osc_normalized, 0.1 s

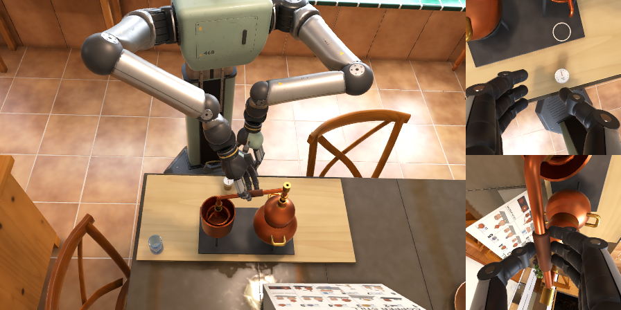R 598 -32 1103, 44 33 -83, -88 36 -32, 16, tips 0 -18 144, 23 15 146, 0 16 146, -23 16 147. L 404 20 961, 29 -18 -94, -55 -84 -1, 42, tips 0 31 145, 23 -29 147, 0 -29 147, -23 -29 147. Base. Camera 1147 -277 2164, -54 18 -82, 24 97 5

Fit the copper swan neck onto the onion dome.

[-0.002, 0.004, -0.015, 0.000, 0.000, 0.000, 0.99, 0.000, 0.000, 0.000, 0.000, 0.000, 0.000, 0.000, 0.000, 0.000, 0.000, 0.000, 0.000, 0.000, 0.000, 0.000, 0.000, 0.000, 0.000, 0.32, 0.000, 0.000, 0.000, 0.000, 0.000, 0.000, 0.000, 0.000, 0.000, 0.000, 0.000, 0.000, 0.000, 0.000, 0.000]
